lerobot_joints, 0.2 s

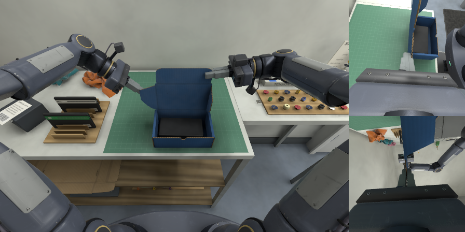R joints 16 27 11 80 55 85 74, 509 -112 1058, 0 99 -17, -100 0 0, 2. L joints 16 28 24 77 14 75 -87, 518 118 978, 0 -71 -70, -100 -1 0, 0. Torso joints 367. Base. Head 0 49. Camera 51 0 1378, 66 0 -76, 0 -100 0
{"right_j1.pos": 15.6, "right_j2.pos": 26.9, "right_j3.pos": 11.4, "right_j4.pos": 80.2, "right_j5.pos": 55.1, "right_j6.pos": 85.0, "right_j7.pos": 73.8, "right_grip.pos": 2, "left_j1.pos": 15.5, "left_j2.pos": 28.1, "left_j3.pos": 24.5, "left_j4.pos": 76.9, "left_j5.pos": 14.3, "left_j6.pos": 74.5, "left_j7.pos": -87.3, "left_grip.pos": 0, "t1.pos": 367.4, "forward.pos": 0.0, "left.pos": 0.0, "turn_left.pos": 0.0, "pan.pos": -0.1, "tilt.pos": 48.9}

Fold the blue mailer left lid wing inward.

{"right_j1.pos": 15.5, "right_j2.pos": 26.8, "right_j3.pos": 11.3, "right_j4.pos": 80.2, "right_j5.pos": 54.7, "right_j6.pos": 84.9, "right_j7.pos": 74.0, "right_grip.pos": 0, "left_j1.pos": 16.5, "left_j2.pos": 24.2, "left_j3.pos": 25.2, "left_j4.pos": 82.9, "left_j5.pos": 15.7, "left_j6.pos": 72.3, "left_j7.pos": -87.9, "left_grip.pos": 0, "t1.pos": 367.3, "forward.pos": 0.2, "left.pos": 0.1, "turn_left.pos": 0.0, "pan.pos": -0.1, "tilt.pos": 48.9}
